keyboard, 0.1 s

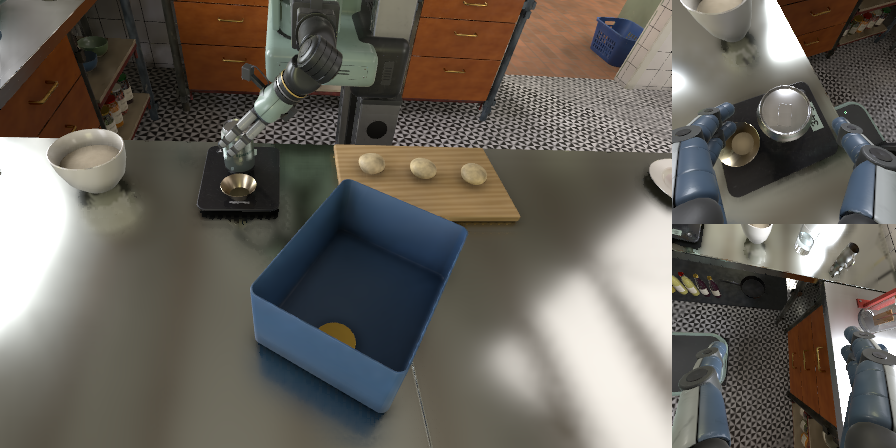R -533 301 1243, -19 76 -62, -95 -31 -9, 126, tips 0 -75 146, 12 74 147, -12 74 147. L -147 497 731, -61 77 21, 32 0 95, 109, tips 0 64 146, 12 -62 147, -12 -63 147. Camera 1523, 7 72 69, 100 -9 0

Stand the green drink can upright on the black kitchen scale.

L> d3 r18 s4
